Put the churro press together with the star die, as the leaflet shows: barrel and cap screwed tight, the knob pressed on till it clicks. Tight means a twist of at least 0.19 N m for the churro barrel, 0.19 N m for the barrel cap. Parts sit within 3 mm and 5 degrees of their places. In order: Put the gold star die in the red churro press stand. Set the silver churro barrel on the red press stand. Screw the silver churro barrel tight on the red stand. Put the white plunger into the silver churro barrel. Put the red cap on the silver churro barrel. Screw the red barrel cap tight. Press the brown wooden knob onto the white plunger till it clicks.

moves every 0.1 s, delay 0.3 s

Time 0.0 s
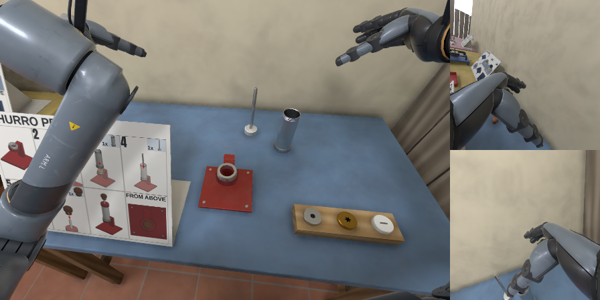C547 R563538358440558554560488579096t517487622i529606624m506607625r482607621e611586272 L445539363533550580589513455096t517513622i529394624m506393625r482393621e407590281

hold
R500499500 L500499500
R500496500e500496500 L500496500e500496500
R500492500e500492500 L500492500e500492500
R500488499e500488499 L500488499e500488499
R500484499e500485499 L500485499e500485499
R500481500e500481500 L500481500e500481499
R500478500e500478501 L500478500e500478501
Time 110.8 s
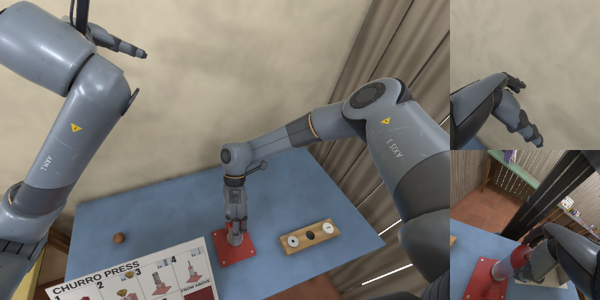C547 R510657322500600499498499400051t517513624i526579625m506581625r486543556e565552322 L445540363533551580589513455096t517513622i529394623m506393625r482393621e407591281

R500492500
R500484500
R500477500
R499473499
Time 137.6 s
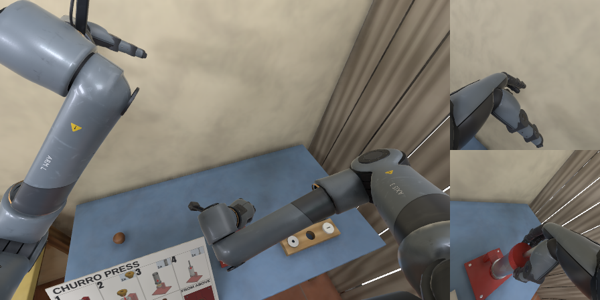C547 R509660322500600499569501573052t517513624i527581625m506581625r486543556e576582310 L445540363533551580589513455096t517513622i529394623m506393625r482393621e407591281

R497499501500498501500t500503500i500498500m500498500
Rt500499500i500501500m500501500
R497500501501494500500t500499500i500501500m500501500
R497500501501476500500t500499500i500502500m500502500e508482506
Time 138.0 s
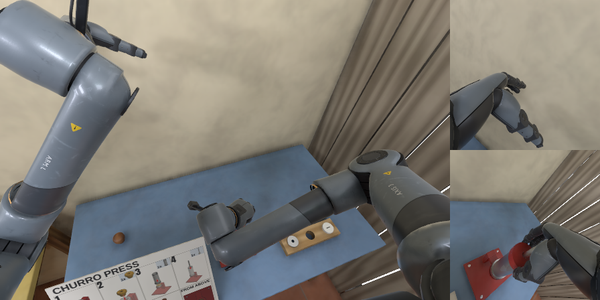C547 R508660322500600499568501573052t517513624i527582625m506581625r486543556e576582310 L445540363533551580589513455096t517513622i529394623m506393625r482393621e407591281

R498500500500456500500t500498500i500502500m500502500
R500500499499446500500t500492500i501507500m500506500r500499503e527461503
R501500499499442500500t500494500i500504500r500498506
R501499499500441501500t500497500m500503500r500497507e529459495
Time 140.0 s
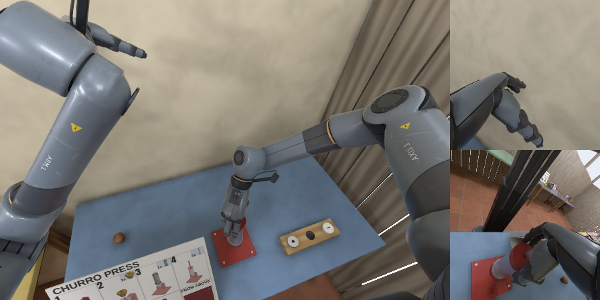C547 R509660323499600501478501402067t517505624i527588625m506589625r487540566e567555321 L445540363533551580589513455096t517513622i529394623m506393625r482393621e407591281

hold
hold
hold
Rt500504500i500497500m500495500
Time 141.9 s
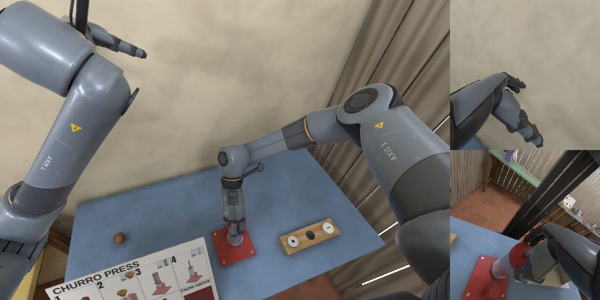C547 R509660323500600501497501400052t516513624i527582624m506581624r487540563e565555321 L445540363533551580589513455096t517513622i529394623m506393625r482393621e407591281

R501500499500552500500t503530494i499485498r500501497
R500500498500553500500
R500500498500552501500
R500500498500552501500r500501499
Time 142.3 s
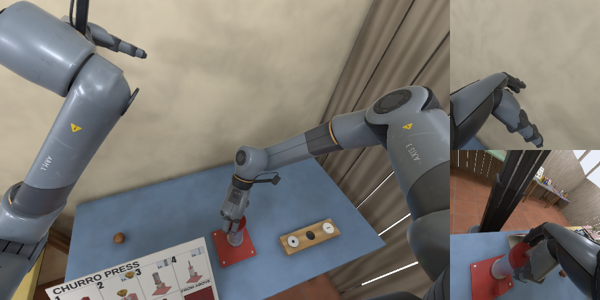C547 R509660323501600500435501424052t516513624i527581625m506581624r487540559e581554316 L445540363533551580588513455096t517513622i529394623m506393625r482393621e407591281

R499500498500552500500
R499500498500552500500
R498499498501552501500
R498499498501552501500
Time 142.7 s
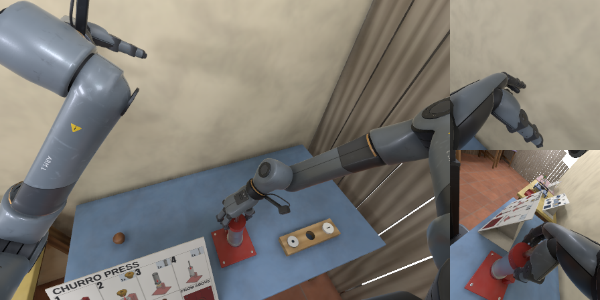C547 R509660323501600500400501491052t516513624i527581624m506580624r487542557e593551310 L445540363533551580588513455096t517513622i529394623m506393625r482393621e407591281

R497499498500551500500
R497499498500551500500
R497499498501552500500e484529507
R497499499501552500500
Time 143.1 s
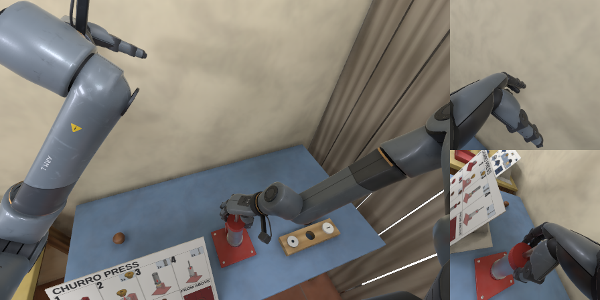C547 R508660323500600499423501563052t516512624i527581625m506580624r487542557e593553309 L445540363533551580589513455096t517513622i529394623m506393625r482393621e407591281

R497499499501545500500e478531506
R497499499501534499500
R496499499500526499500
R497499499500524500500t506530494r500501499e485516502
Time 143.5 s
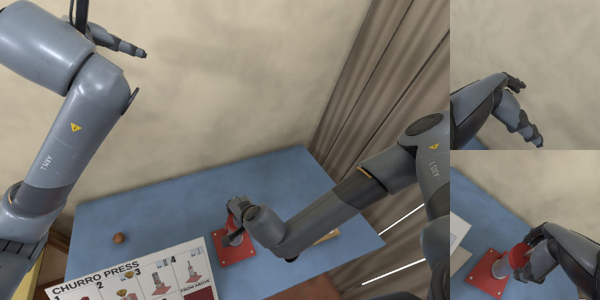C547 R509660322500600499488501599052t515512624i527581625m506580624r487542557e587565311 L445539363533551580589513455096t517513622i529394623m506393625r482393621e407591281

R497499499501523500500
R497499500501523500500
R497499500500519500500
R497499500500510500500t509530494
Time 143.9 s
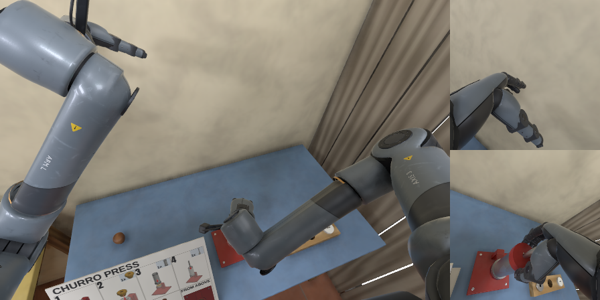C547 R509660322500600499527501596052t514513623i527581625m506580624r486543556e581573312 L445540363533551580589513455096t517513622i529394623m506393625r482393621e407591281

hold
hold
Rt504516498i499493499m500492498 L490501501500501502500t500495501i499505501m500506500r501506500
R498499500500499501500t499500500i500499500m500500501 L478504503500502504500t500489502i499511501m500511500r501511500
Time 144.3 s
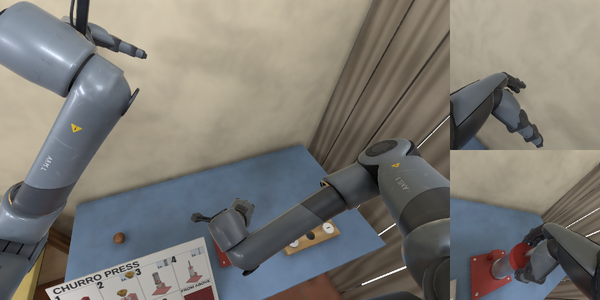C547 R509660322500600499546501589052t514513623i527581624m506581625r486543556e579577311 L445540363533551580589513455096t517513622i529394623m506393625r482393621e407591281

Rt499499500i500501500m500501500 L466519503500504508500t500489501i499511501m500512500r501512500
R498497500500499500500t500499500i500502500m500501500 L459536501499505511500t500488500i499512500m500512500r501512500
R498486499t501499500i500502500m500502500e500492504 L459546497496507514500t500489500i499511500m500512500r501512500e471515446
R498472499t501498500i500503500m500502500e503485505 L462549494494508517500t500496500i500502500m500502500r501506500e472508445
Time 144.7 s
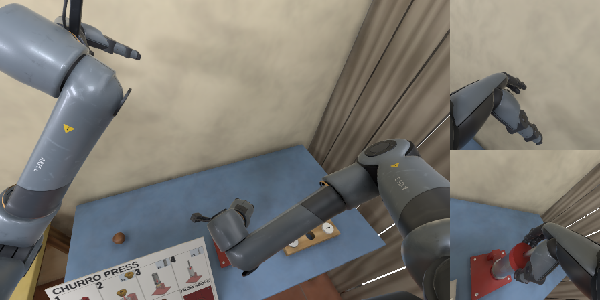C547 R508660322499600499545501589055t513511623i527582624m506582625r486543556e579576311 L439541364532552579587517453086t517505624i528403625m506401625r483402621e402593274

R500457500t502493500i501506500m500507500r500498504e508479504 L467551492492509520500t500484500i499509500m500506500r500505500e476503446
R502447505t502495500i500504500m500505500r500497506e511473503 L471553491491510521500t500496500i500503500m500504500e479497449
R506449522500498499500t502497500m500502500r500498507 L474554489489512522500t500489500i500506500e480490453
R511459539501495499500t502500500r500499506 L475555488488513522500t500504500i500499500m500501500e481485458
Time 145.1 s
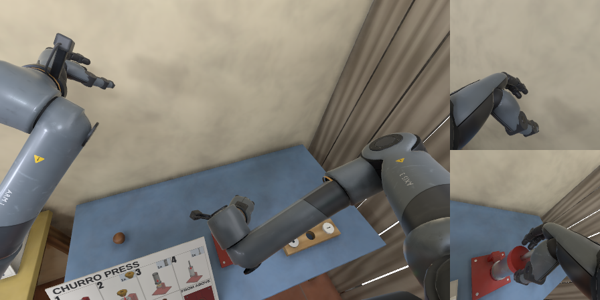C547 R508652322499600499544501590059t514509623i527585625m506585625r486543556e582570313 L422562363528564572575532442066t517494624i527412625m506411625r484413621e391597251

R519471549503494500500r500500504 L477556488487514522500e482480464
R528481552507493500500r500500503 L479557488486516521500
R538489549512492499500 L481557486485517520500
R546496542516492499500 L484557485486518518500
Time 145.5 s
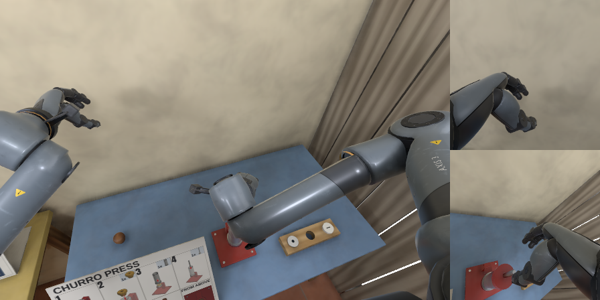C546 R511632334500600501540499592067t516505623i527588625m506588625r487540565e590556312 L410586358515582556550542424054t517487624i527417625m506416625r484416621e382592233

R553503533517493499500e534490470 L486557484487518517500
R557509524516493498500 L486558483488519515500
R557516515512493498500 L487559483489519512500
R552521508507494498500 L487560484490519509500
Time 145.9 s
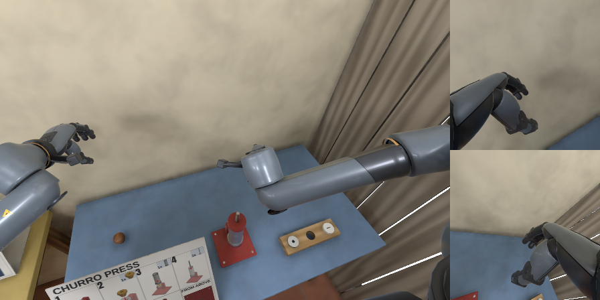C547 R528628354500598519530482594067t517505623i527588625m506588625r487540567e604550300 L401612351501594535516534407058t517490624i527417625m506416625r484416621e377581225

R538523503 L489561484490519506500
R522522500501498499500 L491561485491519503500
R509514499 L492562486491519500500
L492562487490518498500
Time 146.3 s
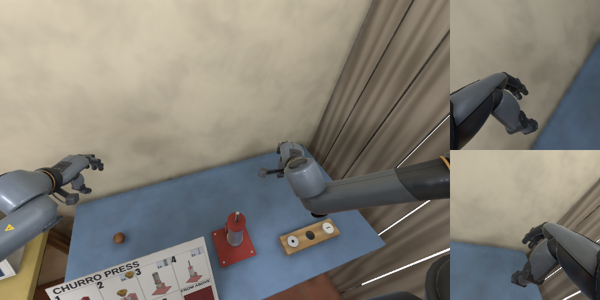C546 R551634361501594533521467592067t517505623i527588625m506588625r487540567e613549288 L395638343492597521484519403058t517490624i527417625m506416625r484416621e373574226

L493555489491515498500
L495548491493512499500e504504531
R501500500 L498548492494511498500e510522522
L500551493495511498500
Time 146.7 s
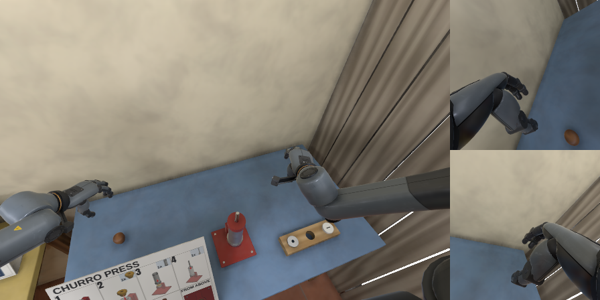C547 R555639360501594533519467592067t517505623i527588625m506588625r487540567e614550287 L392664336496600509458506409058t517491624i527416625m506416625r484416621e373569239

L501550495496509498500
L501542496498506499500
L500528498500504500500
L500514499
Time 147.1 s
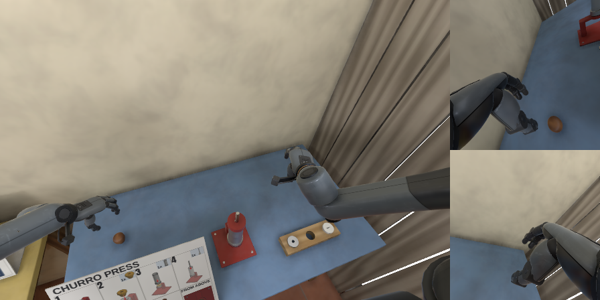C547 R555639360501594533519467592067t517505623i527588625m506588625r487540567e614550287 L390688333500600501443500418058t517491624i527416625m506416625r484416621e379583247

hold
hold
hold
hold
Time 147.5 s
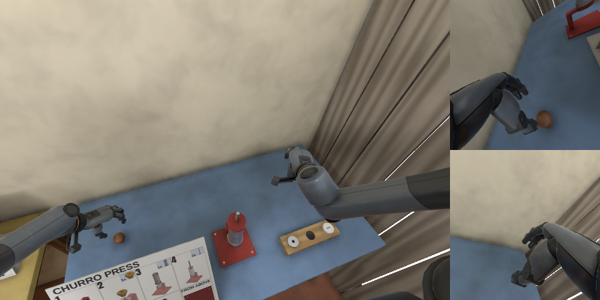C547 R555639360501594533519467592067t517505623i527588625m506588625r487540567e614550287 L391696332500600500440500420058t517491624i527416625m506416625r484416621e384590249

L499500500
L499500500
L499500500
hold
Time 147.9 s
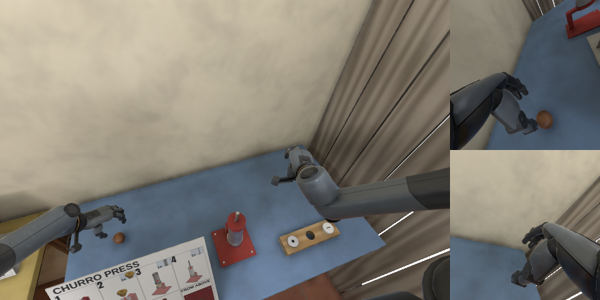C547 R555639360501594533519467592067t517505623i527588625m506588625r487540567e614550287 L390696332500600500440500420058t517491624i527416625m506416625r484416621e383589249

hold
R500500500 Li500499500
Lt500504500i501494500m500497500r500504499
Lt500512501i501488501m500490501r502519492
Lt500518499i502482499m500483500r503539473
Lt500517498i502484498m500482500r503538458
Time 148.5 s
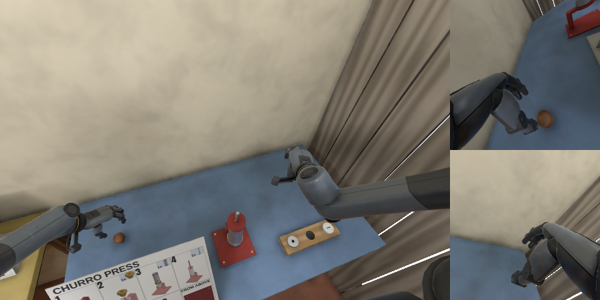C547 R555639360501594533519467592067t517505623i527588625m506588625r487540567e614550287 L390696332500600500440500420060t517491624i527415625m506415625r484417621e383589249

Lm500487499r501522460
Lr500506476
Lr500501491
Lt500501500r500500495
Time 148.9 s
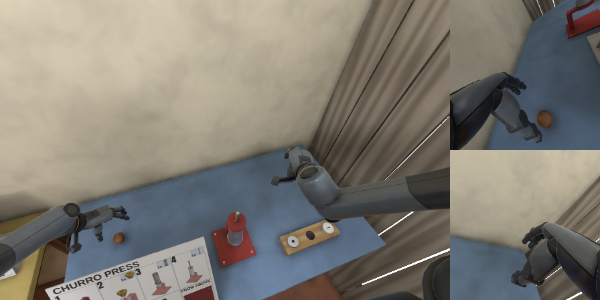C547 R555639360501594533519467592067t517505623i527588625m506588625r487540567e614550287 L390696332500600500440500420096t517511622i529394623m506394625r487461575e383589249

Lr500499496
hold
L500502499t500496501i500504501m500505500
L499507498t500491502i499510501m500510500
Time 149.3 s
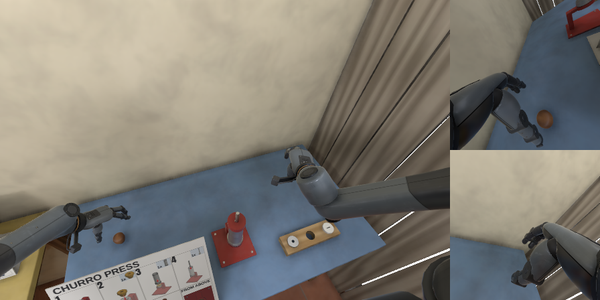C547 R555639360501594533519467592067t517505623i527588625m506588625r487540567e614550287 L390696332500600500440500420096t517513622i529394623m506393625r487460567e383589249

L499512496t500486502i499511501m500512500
L499514495t500488501i499512500m500512500
L499514494i499512500m500512500
L499515495i500505500m500506500
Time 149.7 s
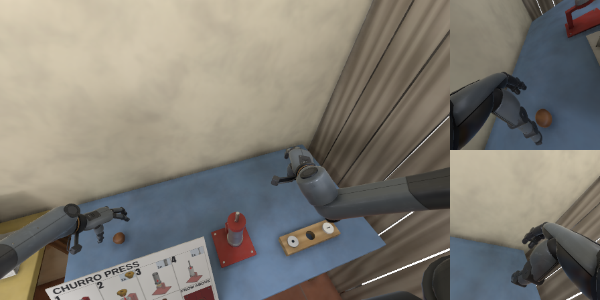C547 R555639360501594533519467592067t517505623i527588625m506588625r487540567e614550287 L390699331500600500440500420081t517503624i528405625m506404625r487460567e385591249

L499515497t500497498i500505500m500505500
L500515499t500502500i500502500m500502500
L500515500t500491500i499508499m500508499r500500498
L500515501t500497500i500501500m500502500r500501500
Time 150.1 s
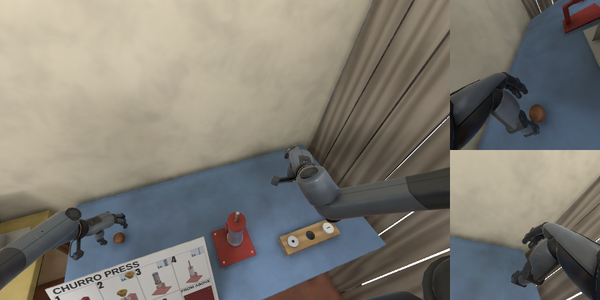C547 R555639360501594533519467592067t517505623i527588625m506588625r487540567e614550287 L389705330500600500440500420067t517496624i527413625m506413625r487460567e389596250

L499515500r500500501
L499515500t500499499r500500501
L500512500t500499500
L501506500
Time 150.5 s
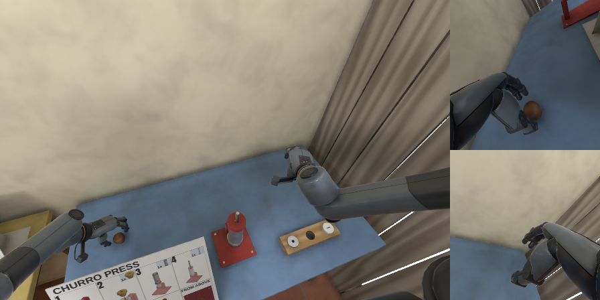C547 R555639360501594533519467592067t517505623i527588625m506588625r487540567e614550287 L389712329500600500440500420059t517492624i527417625m506417624r487460566e395601254

hold
hold
hold
hold
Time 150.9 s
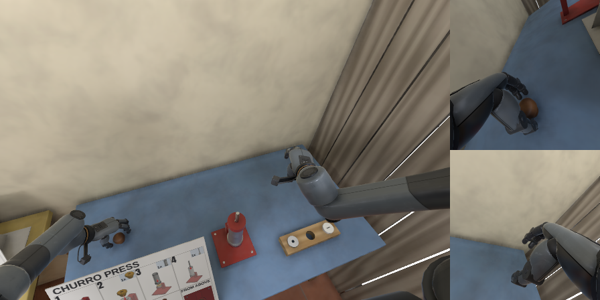C547 R555639360501594533519467592067t517505623i527588625m506588625r487540567e614550287 L389715330500600500440500420058t517491624i527416625m506416625r487460567e399603257

hold
hold
L501500499
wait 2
L500500500
Lt500499500i500502500m500502500
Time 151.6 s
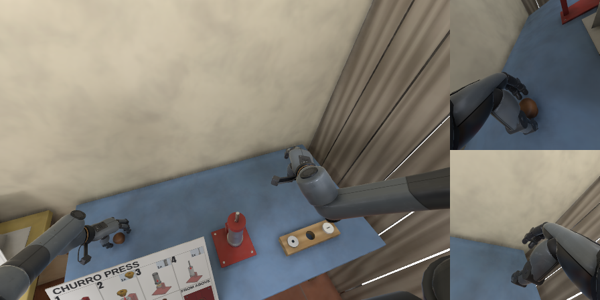C547 R555639360501594533519467592067t517505623i527588625m506588625r487540567e614550287 L389715329500600500440500420058t517491624i527416625m506416625r487460567e398603257

Lt500496500i500505500m500505500
hold
Lt500496500i500505500m500505500
L500500500t500496500i500505500m500505500
Lt500496500i500505500m500505500
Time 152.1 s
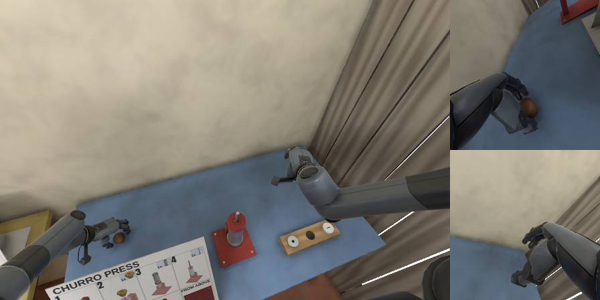C547 R555639360501594533519467592067t517505623i527588625m506588625r487540567e614550287 L389715329500600500440500420052t517488624i527420625m506420625r487460567e398603257

Lt500496500i500505500m500505500
Lt500496500i500505500m500505500
Lt500495500i500505500m500505500
Lt500499500i500501500m500501500
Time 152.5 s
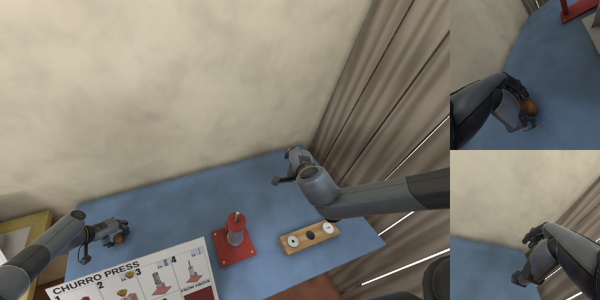C547 R555639360501594533519467592067t517505623i527588625m506588625r487540567e614550287 L389715329500600500440500420041t517484624i526426625m506426625r487460567e398603257

Lt500490498i500504499m500504498r500500499
Lt501479496i499509498m500509497r500500497
Lt502470491i499514496m500513495
Lt503471492r500500497
Lt503471492i499515496m500515495r500500497
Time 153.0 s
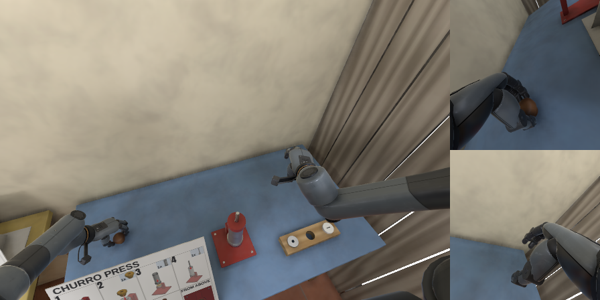C547 R555639360501594533519467592067t517505623i527588625m506588625r487540567e614550287 L389715329500600500440500420037t517482624i526428625m506428624r487460566e398603257

Lm500516495r500500497
Lt503473493m500515496r500500497
L500499500t502480496i499511498m500511497r500500497
L500491500
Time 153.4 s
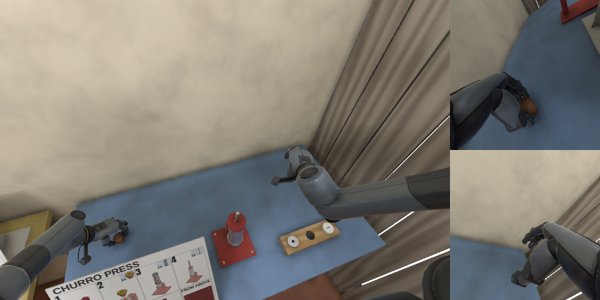C547 R555639360501594533519467592067t517505623i527588625m506588625r487540567e614550287 L389715329500600500440500420035t517481623i526429624m506428624r487460562e398603257

L499481500r500499498e477485486
L501466501t502479495r500499498
L505454502t503476494i499512497m500512496
Re499496502 L511445503500501500500t503473493i499514497m500514495r500499499
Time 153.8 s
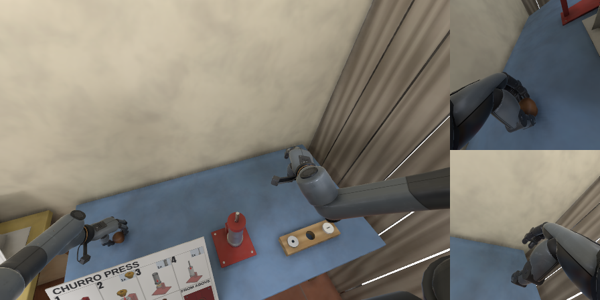C547 R555639360501594533519467592067t517505623i527588625m506588625r487540567e614550287 L389711329499600500440500420036t517481624i526429625m506429625r487460558e393600253

L516441504500502499500t503471492i499515496m500515495
L523441507499502499500r500498499
L529444508
L535446510500502500500
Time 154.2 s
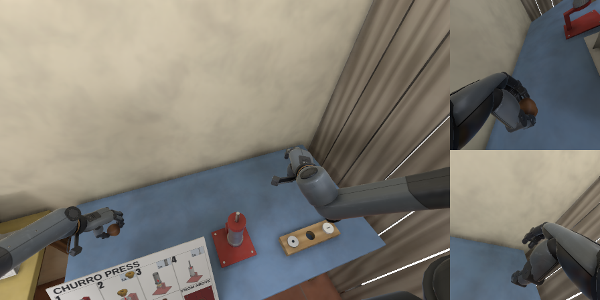C546 R555640361501594534519467592067t517505623i527588625m506588625r487540567e614549288 L394686331499600501439500421035t517481624i526429625m506429625r487458557e379583247

L539449510
L543453509500502499500
L546455508
L549460507500502499500
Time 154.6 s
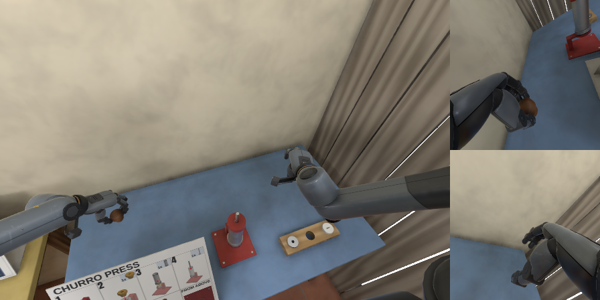C547 R555640360501594533519467592067t517505623i527588625m506588625r487540567e614549288 L407666335499600500438500422035t517481624i526429625m506429625r486457556e373569245

L551463506
L554466504500502500500e503502514
L556469502500502500500e506508518
L558472500500502500500e508513519
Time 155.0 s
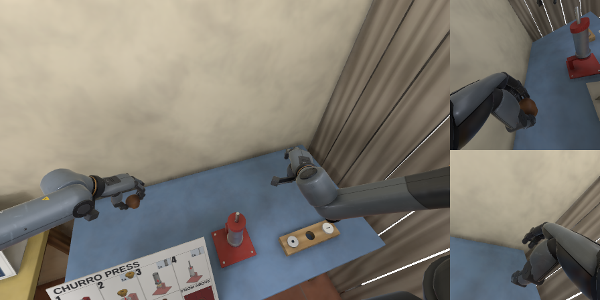C547 R555640360501594533519467592067t517505623i527588625m506588625r487540567e614550288 L428648338500600500436500423035t517481624i526429625m506429625r486457556e373567247

L559475498500502499500
L560479495500502499500
L561481492500502500500t503472493i499514497
L561484489500502500500
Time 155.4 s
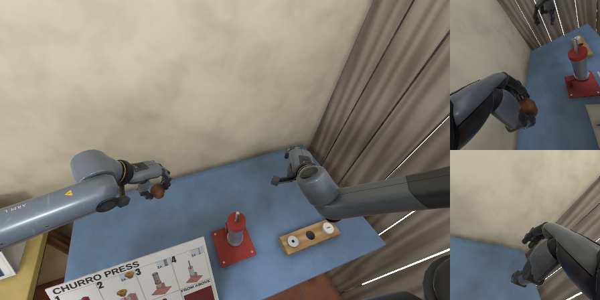C547 R555639360501594533519467592067t517505623i527588625m506588625r487540567e614549288 L453636338500600500433500425035t517481624i526429625m506429625r486457556e377571255

L561487488t503471491i499514496
L561490484500502500500t503471492
L561494481
L558501479500501499500e536520525
